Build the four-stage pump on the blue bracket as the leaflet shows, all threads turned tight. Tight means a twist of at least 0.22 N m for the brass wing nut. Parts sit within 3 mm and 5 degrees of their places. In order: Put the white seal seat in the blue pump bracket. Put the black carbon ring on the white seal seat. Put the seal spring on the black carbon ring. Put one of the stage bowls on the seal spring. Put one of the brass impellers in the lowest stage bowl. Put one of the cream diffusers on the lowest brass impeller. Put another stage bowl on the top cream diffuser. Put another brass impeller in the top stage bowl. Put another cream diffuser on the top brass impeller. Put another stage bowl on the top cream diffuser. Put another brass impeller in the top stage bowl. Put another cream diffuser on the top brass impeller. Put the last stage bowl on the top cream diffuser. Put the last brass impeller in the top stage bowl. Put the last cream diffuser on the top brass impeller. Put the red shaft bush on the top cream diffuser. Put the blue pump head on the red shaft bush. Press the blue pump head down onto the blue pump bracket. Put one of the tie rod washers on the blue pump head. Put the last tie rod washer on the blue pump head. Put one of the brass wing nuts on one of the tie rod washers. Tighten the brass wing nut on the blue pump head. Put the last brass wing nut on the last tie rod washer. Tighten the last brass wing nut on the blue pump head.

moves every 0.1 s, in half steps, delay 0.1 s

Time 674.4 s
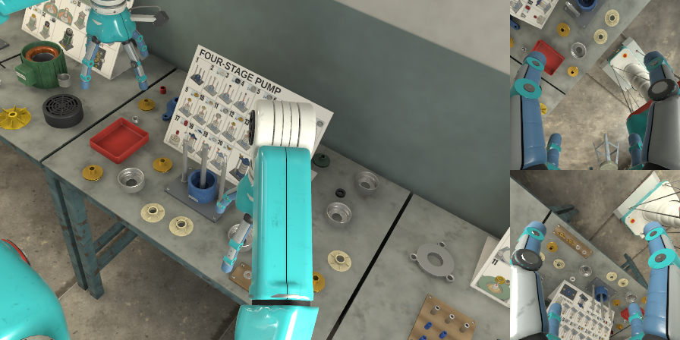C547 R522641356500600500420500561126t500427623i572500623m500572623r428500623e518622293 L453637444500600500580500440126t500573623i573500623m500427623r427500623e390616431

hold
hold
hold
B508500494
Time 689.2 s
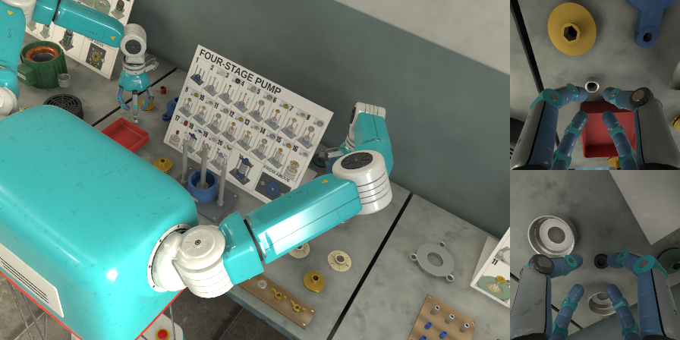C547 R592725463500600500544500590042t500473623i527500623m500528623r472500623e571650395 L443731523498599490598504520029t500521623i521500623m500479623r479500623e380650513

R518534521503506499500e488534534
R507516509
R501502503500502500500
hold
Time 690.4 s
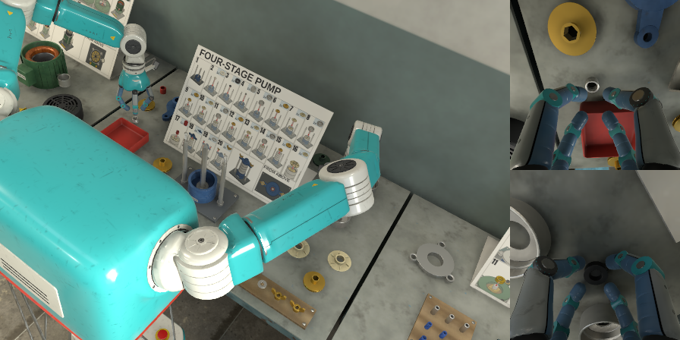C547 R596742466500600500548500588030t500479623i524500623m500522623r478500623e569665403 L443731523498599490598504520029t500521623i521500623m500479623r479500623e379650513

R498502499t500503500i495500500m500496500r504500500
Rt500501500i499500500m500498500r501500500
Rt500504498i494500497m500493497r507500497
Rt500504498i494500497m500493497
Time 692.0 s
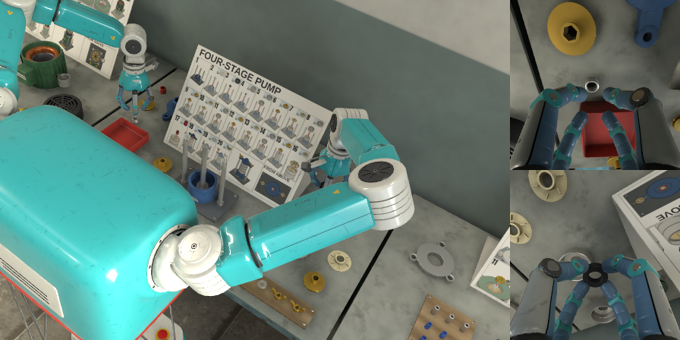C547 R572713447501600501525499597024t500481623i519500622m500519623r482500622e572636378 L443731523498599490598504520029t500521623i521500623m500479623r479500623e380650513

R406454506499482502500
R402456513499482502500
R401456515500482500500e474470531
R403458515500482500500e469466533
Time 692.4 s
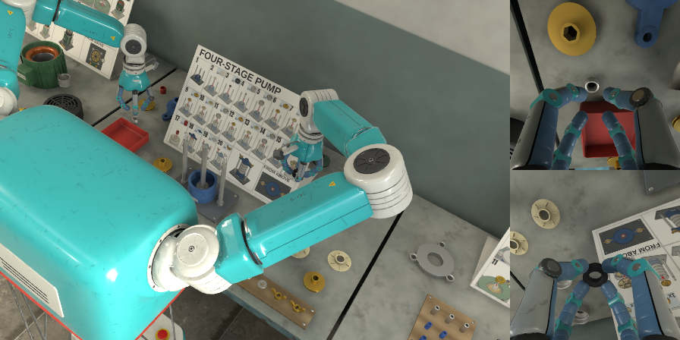C547 R554705449500600500514500599024t500481623i519500622m500519623r482500622e569632380 L443731523498599490598504520029t500521623i521500623m500479623r479500623e380650513

R403458515500482500500
R403458515500482500500
R403460515500482500500
R401462515499482502500
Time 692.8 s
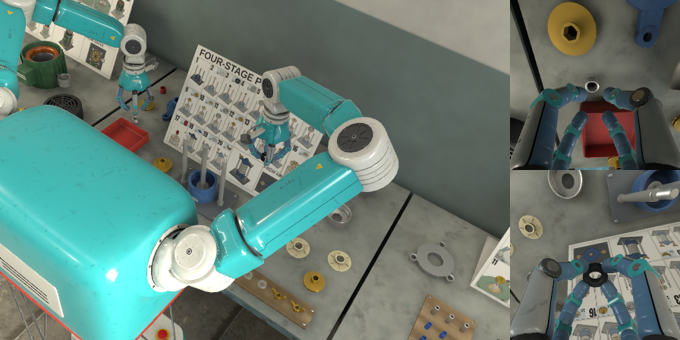C547 R533696452501600500501500600024t500481623i519500622m500519623r482500622e563625387 L443731523498599490598504520029t500521623i521500623m500479623r479500623e380650513

R400470512499484502500e454476545
R398478511500484500500e449476545
R403488509500484500500e451484546
R414496509500484500500e457492542
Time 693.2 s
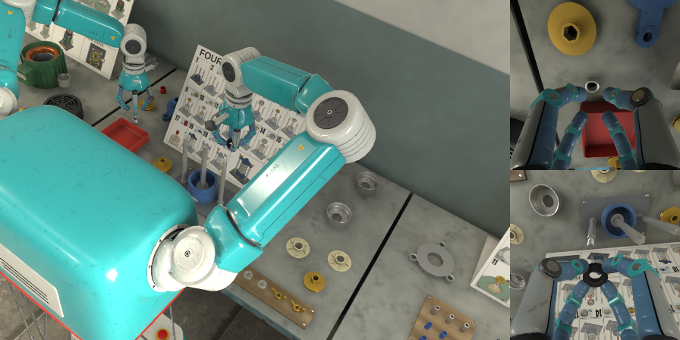C547 R509691456501600500487500599024t500481623i519500622m500519623r482500622e550619399 L443731523498599490598504520029t500521623i521500623m500479623r479500623e380650513

R431502507499488502500e464496534
R450504503499492502500
R472502500
hold
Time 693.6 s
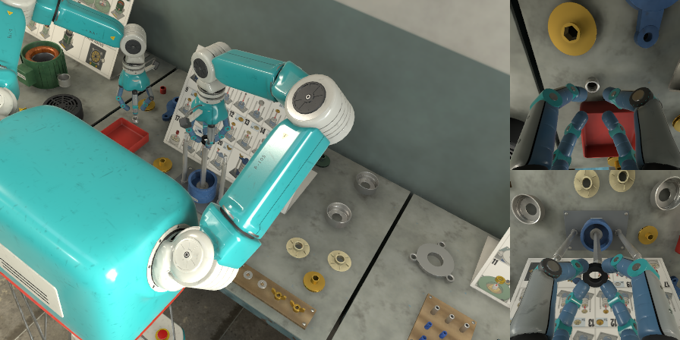C547 R499692457500600500480500598024t500481623i519500622m500519623r482500622e545619404 L443731523498599490598504520029t500521623i521500623m500479623r479500623e380650513

R501498498502500501500
R501498498
hold
R498500499
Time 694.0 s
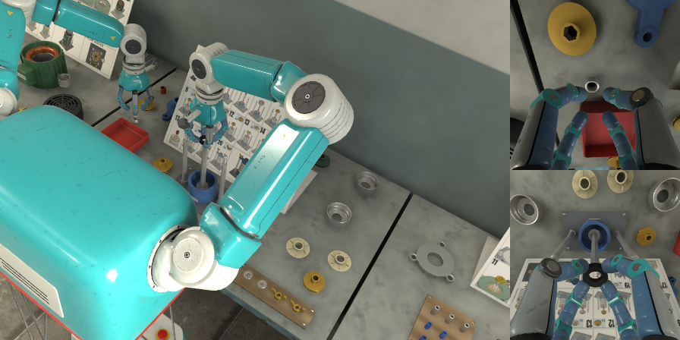C547 R498692457500600500480500598024t500481623i519500622m500519623r482500622e544619404 L443731523498599490598504520029t500521623i521500623m500479623r479500623e379650513

R500506500
R502514501
R503514499
R501510498
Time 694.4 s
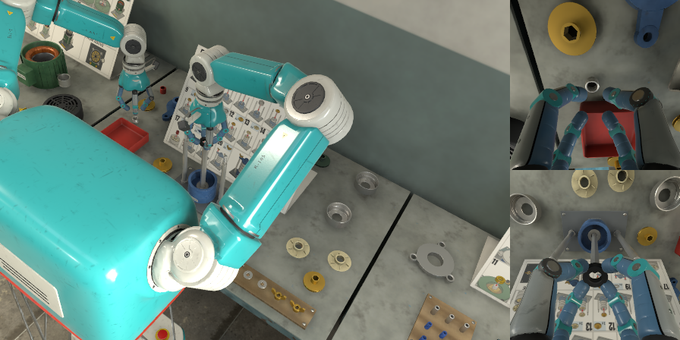C547 R499694457500600500480500598024t500481623i519500622m500519623r482500622e545620405 L443731523498599490598504520029t500521623i521500623m500479623r479500623e379650513

R498510499
R498516499
R499534497
R499554497
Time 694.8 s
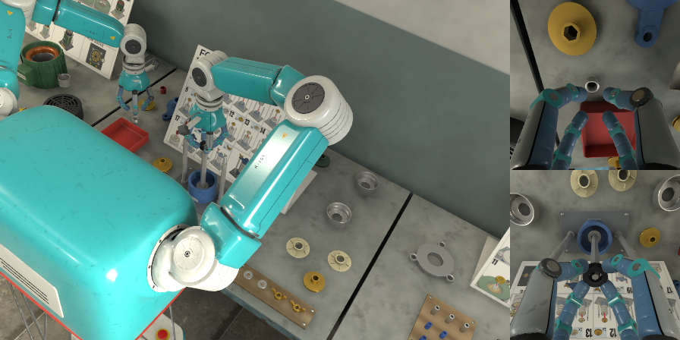C547 R499698457500600500480500598024t500481623i519500622m500519623r482500622e545621406 L443731523498599490598504520029t500521623i521500623m500479623r479500623e379650513

R499568497e497524525
R498568499e495524526
R499554497
R501536498t500505498i496500499r505500499
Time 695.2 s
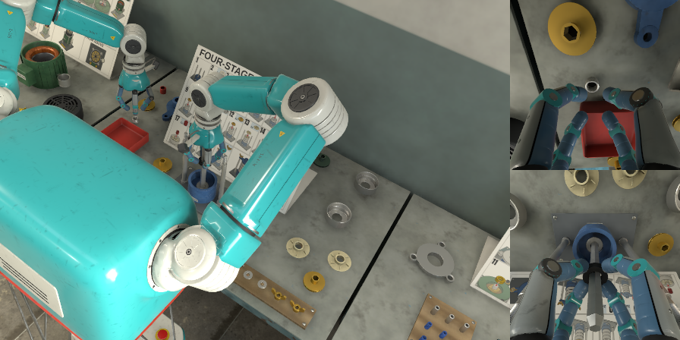C547 R499712457500600500480500598024t500481623i519500622m500519623r482500622e545626411 L443731523498599490598504520029t500521623i521500623m500479623r479500623e380650513

R501516498
hold
hold
hold
R498498499t500502499i498500499m500497499r503500499 L497520501500500496500
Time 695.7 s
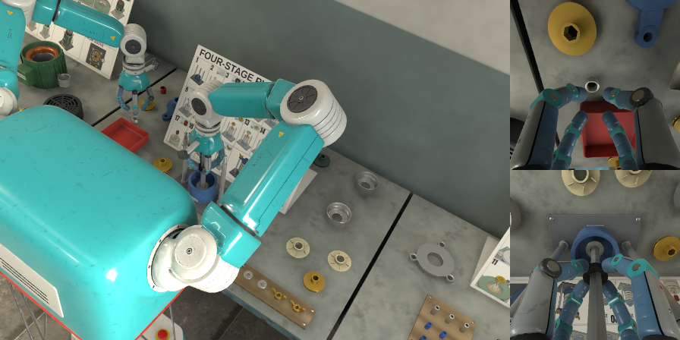C547 R499716457500600500480500598024t500481623i520500623m500519623r482500623e545628413 L443731523498599490598504520029t500521623i521500623m500479623r479500623e380650513

R498500499t500499500i499500500m500499500r501500500 L495542502499500491500
Rt500498500i502500500m500502500r498500500 L493544502
Rt500497500i503500500m500503500r497500500 L498534499t500499500i499500500m500501500r501500500
Rt500497500i504500500m500504500r496500500 L501524498t500496498i494500498m500506498r506500498
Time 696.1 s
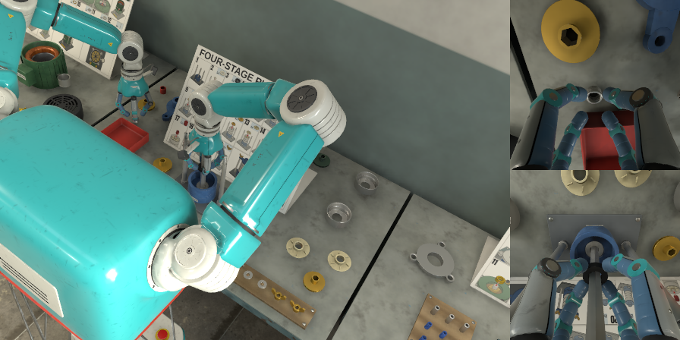C547 R499716457500600500480500598026t500480623i520500623m500520623r481500623e545629413 L442738524502599489598501520029t500521623i521500623m500479623r479500623e378653514

Rt500496500i504500500m500505500r495500500 L500516500t500498500i498500500m500502500r502500500
Rr495500500 L497506509506500500500t500497499i496500498m500505498r504500498
Rt500498500r497500500 L496500518512500502500t500501501i501500501m500499501r499500501
L494496521514500503500t500500501
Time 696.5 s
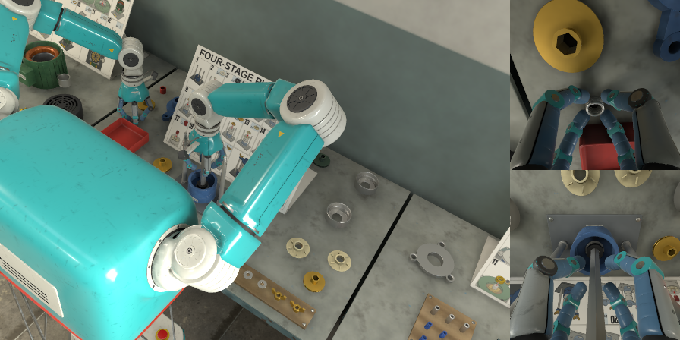C547 R499716457500600500480500598036t500475623i525500623m500525623r475500623e545629413 L442742526501600492598500520022t500518623i517500622m500483622r483500622e380655514

Rt500499500 L494496521512500502500t500497501i498500501m500502501r502500501
L495496513508500501500t500498499i497500499m500503499r503500499
Lt500496498i494500498m500506498r506500498
Lt500498499i498500499m500502499r502500499
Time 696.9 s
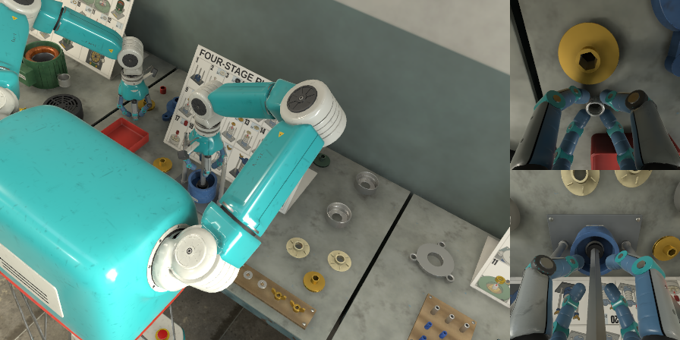C547 R499716457500600500480500598037t500475623i525500623m500525623r475500623e545629413 L441742529500600499598500520020t500517623i517500623m500483623r483500623e380655514

Lt500496499i496500498m500504498r505500498
hold
hold
R499466497 L509470486i496500499
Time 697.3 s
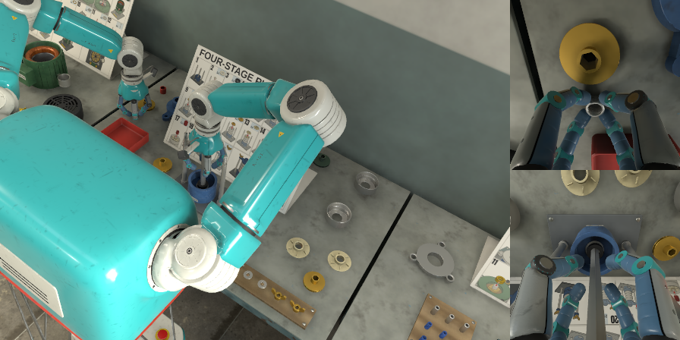C547 R499716457500600500480500598038t500474623i525500623m500525623r475500623e545629413 L441742529500600500598500520017t500515623i515500622m500484622r484500622e380654514

R498432499t500504500i497500500m500496500r504500500 L520440473m500504499
R501406498500496500500i496500500m500495500r505500500e498462470 L537426452e518458492
R503400497498492499500t500504500i496500500m500495500r505500500e499462468 L549428435e533456491
R513410499496480500500t500504500i496500500m500495500r505500500e508478471 L558432430
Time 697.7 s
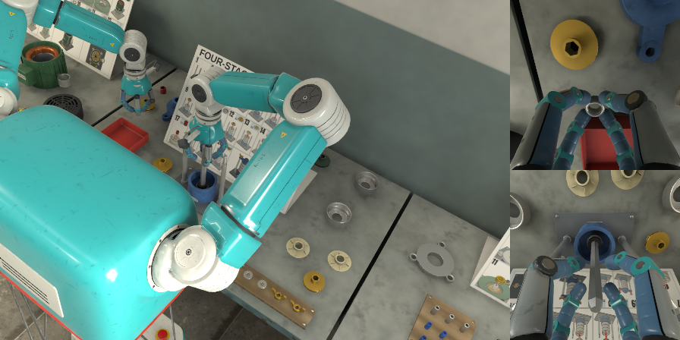C547 R499704457500600500479500598032t500477623i523500623m500523623r477500623e545624409 L446733524500600500598500520018t500515623i515500623m500484623r484500622e381649513

R528428500495468502500m500498500r502500500e520494475 L559434428
R549452499495464502500t500503499i495500498m500495498r506500498e530508475 L560432428
R567472497495462502500t500502500i498500500m500498500r501500500e537516475 L561432427
R575488493492462504500t500502499i497500499m500496498r505500498 L559434426
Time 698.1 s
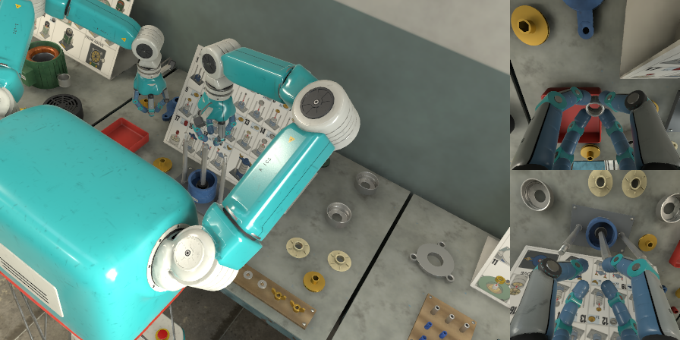C547 R505689457499600497460502592024t500481623i519500623m500519623r482500623e549621403 L459719509500600500598500520017t500515623i515500623m500484623r484500622e391641511

R576498492494462504500t500502499i497500499m500496498 L560434428
R572508488495462502500t500501500i499500500m500499500r501500500 L562436429
R571516486495462502500t500501500i498500500m500498500r502500500 L565438428
R570520483494462504500t500501500i498500500e534526476 L567438427
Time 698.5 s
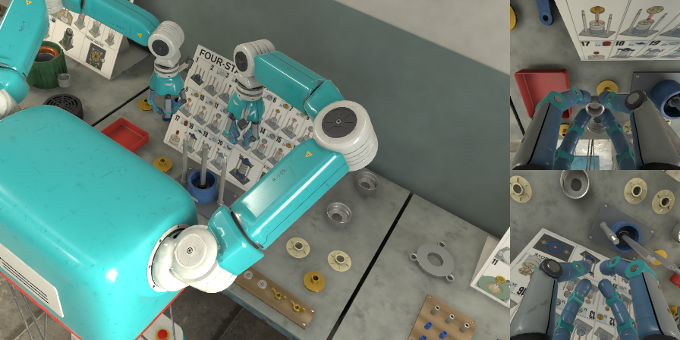C547 R521689455498600492436505577018t500483622i516500622m500515621r485500622e558627397 L472705494500600500598500520017t500515623i515500623m500484623r484500622e403634506

R570522483495462507500t500499501i502500501m500503501r497500501e530524475 L566442426
R570522483495464507500i502500501 L561448420
R569524481494464504500 L559458415
R568522482496462505500 L551472412e564478449
